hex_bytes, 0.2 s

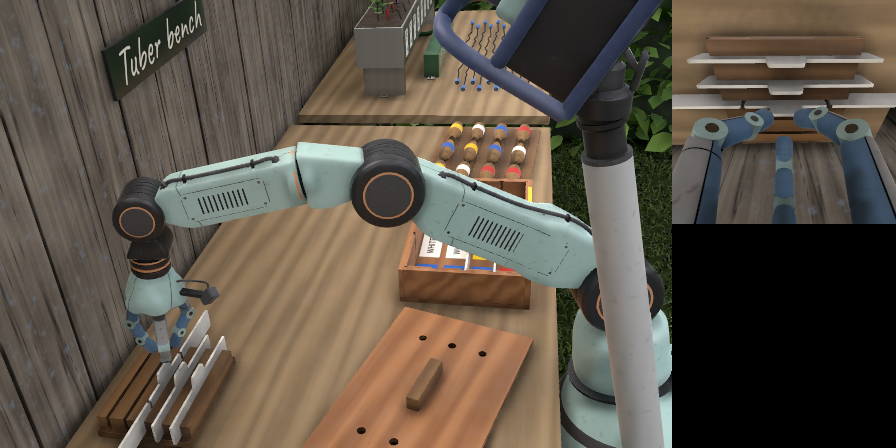R -341 736 919, -9 100 1, -69 -5 -72, 24, tips 0 -20 146, 17 10 147, -17 10 147. Base. Camera 846, -4 50 86, 100 9 0

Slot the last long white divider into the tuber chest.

7F981C83B800800800D5A800800800800800800800800800800800800
